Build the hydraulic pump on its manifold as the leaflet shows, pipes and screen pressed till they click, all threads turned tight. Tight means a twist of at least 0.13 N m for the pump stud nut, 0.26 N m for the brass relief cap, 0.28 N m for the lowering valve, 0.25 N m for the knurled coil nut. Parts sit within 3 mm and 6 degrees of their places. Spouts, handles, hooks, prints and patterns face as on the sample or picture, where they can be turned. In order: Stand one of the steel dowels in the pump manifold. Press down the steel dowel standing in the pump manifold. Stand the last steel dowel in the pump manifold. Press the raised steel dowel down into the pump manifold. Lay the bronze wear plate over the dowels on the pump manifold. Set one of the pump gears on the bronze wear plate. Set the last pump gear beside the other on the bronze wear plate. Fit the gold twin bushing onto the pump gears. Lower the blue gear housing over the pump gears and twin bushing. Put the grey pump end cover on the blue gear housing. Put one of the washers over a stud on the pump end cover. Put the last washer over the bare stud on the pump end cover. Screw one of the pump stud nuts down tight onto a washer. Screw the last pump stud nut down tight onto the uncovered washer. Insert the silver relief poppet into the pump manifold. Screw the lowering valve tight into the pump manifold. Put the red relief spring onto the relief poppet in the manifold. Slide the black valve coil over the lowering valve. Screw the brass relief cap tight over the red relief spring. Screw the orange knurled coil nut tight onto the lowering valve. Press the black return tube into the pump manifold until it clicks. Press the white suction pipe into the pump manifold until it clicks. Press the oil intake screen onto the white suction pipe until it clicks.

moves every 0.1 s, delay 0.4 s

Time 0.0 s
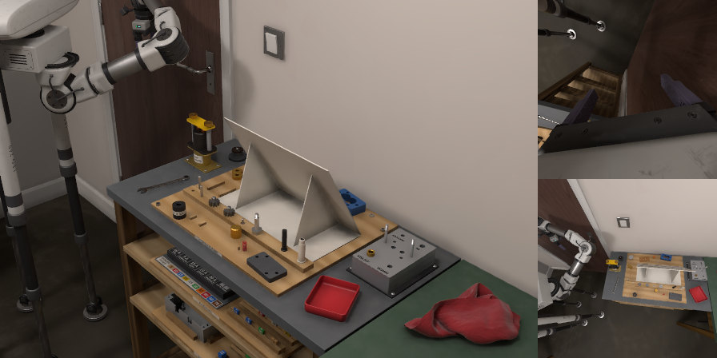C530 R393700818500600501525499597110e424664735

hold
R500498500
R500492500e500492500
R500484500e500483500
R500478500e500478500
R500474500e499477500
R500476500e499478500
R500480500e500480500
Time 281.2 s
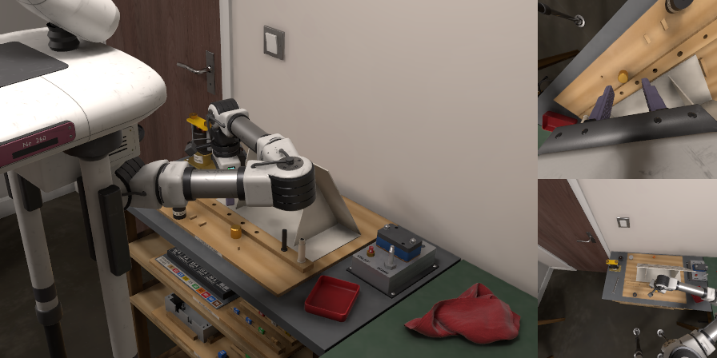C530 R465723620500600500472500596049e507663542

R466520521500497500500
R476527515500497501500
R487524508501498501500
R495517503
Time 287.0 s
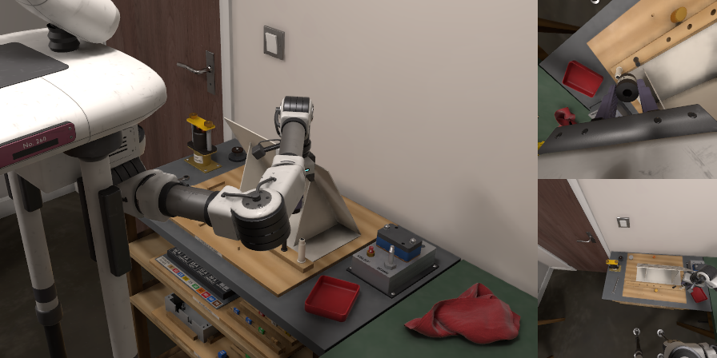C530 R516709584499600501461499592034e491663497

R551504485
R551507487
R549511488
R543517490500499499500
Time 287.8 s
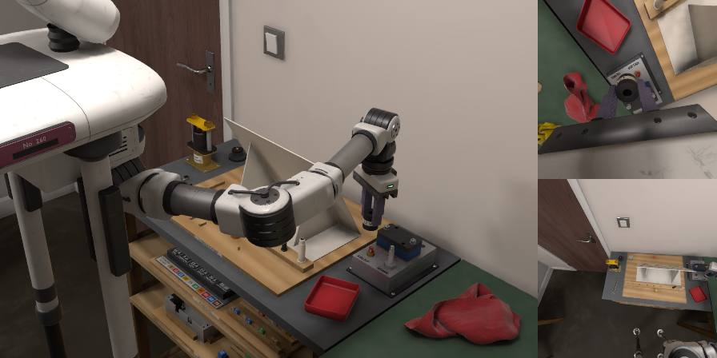C530 R559712568499600500460499592034e496665505

R500502501
hold
hold
hold
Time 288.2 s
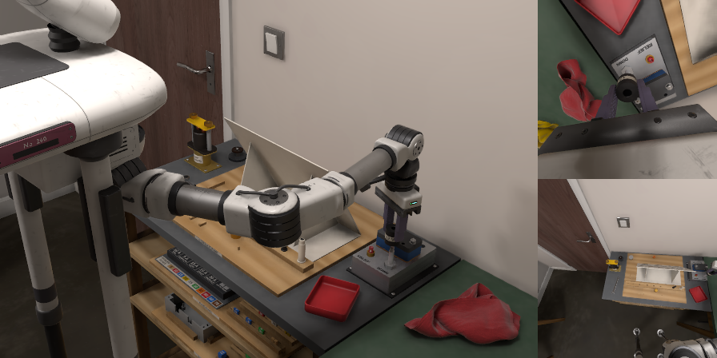C530 R567720566500600500460500592034e498668508

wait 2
R500500500
R500502500
R500504500
R500505500
R500505500
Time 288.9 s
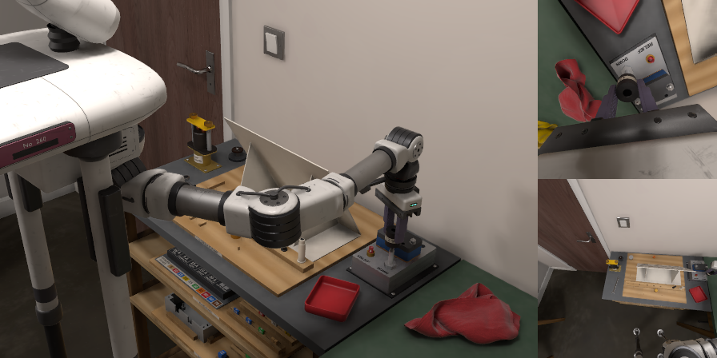C530 R567720566500600500460500592034e498668508

R500505500
R500505500
R500505500
R500505500
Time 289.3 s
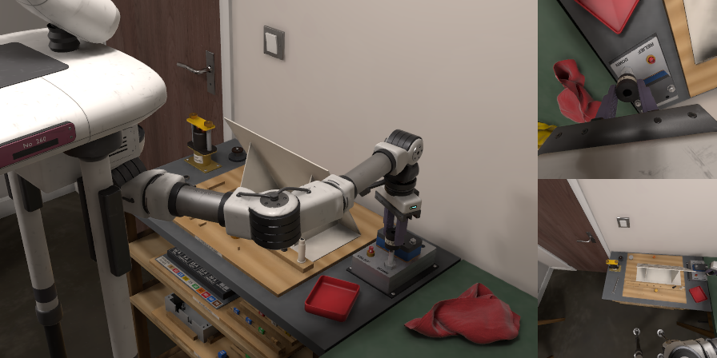C530 R567722566500600500460500592034e498669508

R500505500
R500505500
R500506500
R500506500
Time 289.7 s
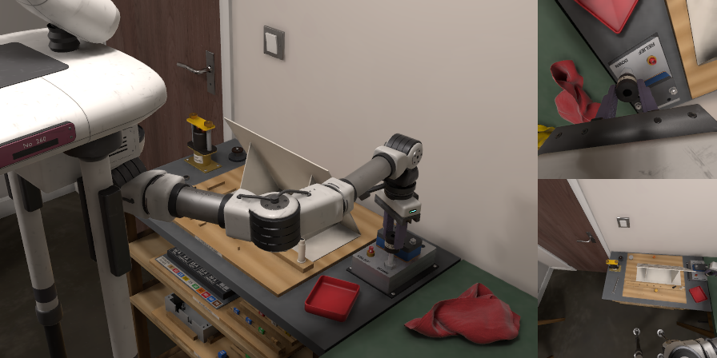C530 R567725566500600500460500592034e498671508

R500505500
R500505500
R500505500
R500505500
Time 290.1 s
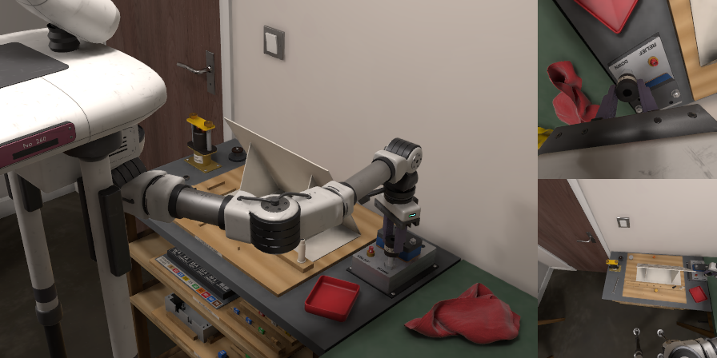C530 R567727566500600500460500592034e498672508

R500505500
R500505500
R500505500
R500505500
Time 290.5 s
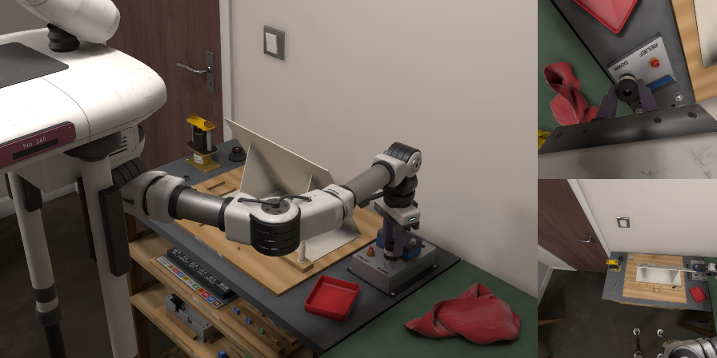C530 R567730566500600500460500592034e498673508

R500505500
R500505500
R500504500
R500503500
